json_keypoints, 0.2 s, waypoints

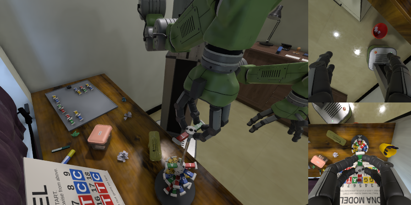R 597 68 331, 4 -3 -100, 58 81 0, 5, tips 18 -9 145, 18 12 146, -18 17 146, -18 -17 146. L 359 390 156, 0 0 -100, 0 -100 0, 126, tips 18 74 147, 18 -74 147, -18 -74 147, -18 74 147. Base. Camera 840 27 579, -76 -19 -63, -27 96 3
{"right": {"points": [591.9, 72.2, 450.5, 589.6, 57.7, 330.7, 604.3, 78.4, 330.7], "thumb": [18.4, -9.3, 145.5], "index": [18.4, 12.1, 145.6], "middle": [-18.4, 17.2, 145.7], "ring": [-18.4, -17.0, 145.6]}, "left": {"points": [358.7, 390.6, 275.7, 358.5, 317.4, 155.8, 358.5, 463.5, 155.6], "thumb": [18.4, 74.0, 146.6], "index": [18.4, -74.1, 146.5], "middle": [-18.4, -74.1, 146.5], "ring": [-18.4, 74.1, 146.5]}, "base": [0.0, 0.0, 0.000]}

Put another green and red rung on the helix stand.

{"right": {"points": [591.7, 74.3, 445.6, 591.2, 62.7, 325.8, 602.9, 79.0, 325.8], "thumb": [18.4, 7.7, 136.5], "index": [18.4, -14.9, 130.6], "middle": [-18.4, -8.8, 132.7], "ring": [-18.4, 9.0, 133.6]}, "left": {"points": [358.6, 390.2, 275.8, 358.5, 317.0, 155.9, 358.5, 463.1, 155.8]}, "base": [-0.1, -0.2, 0.000]}
